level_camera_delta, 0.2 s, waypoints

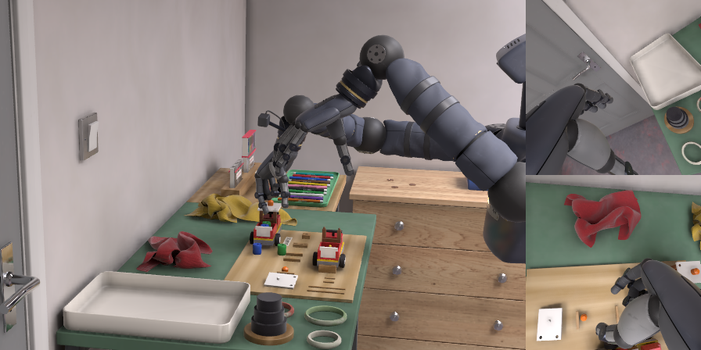R 36 545 1925, 15 88 -45, -68 42 60, 29, tips 15 16 125, 15 77 126, 7 44 74, -10 40 66, -21 39 59. L 95 349 1472, 0 100 0, 100 0 -6, 96, tips 15 12 123, 21 -106 124, 4 -106 125, -13 -107 122, -28 -104 102. Camera 1550, 0 24 97, 100 -2 0

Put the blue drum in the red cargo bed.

R480491538521462520500t500499500i500499500m500500500r500500500l500501500 L501500500500500500500
